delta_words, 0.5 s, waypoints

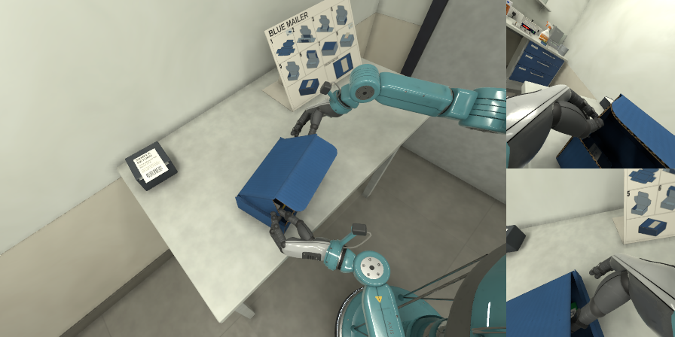R 91 558 491, -52 70 -49, -23 44 87, 91, tips 14 -5 125, 21 99 126, 4 102 125. L 12 568 248, -42 16 90, 91 0 42, 0, tips 24 -42 123, 21 -60 127, 4 -49 122. Base. Camera 675, -8 82 57, 100 10 0

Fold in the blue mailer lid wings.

R right 9 down 2 away 14 tipaway 0 open 5t502492498i500503499m500500500 L right 0 tipaway 0 open 1t498487495i499511497m500500501 B500500500
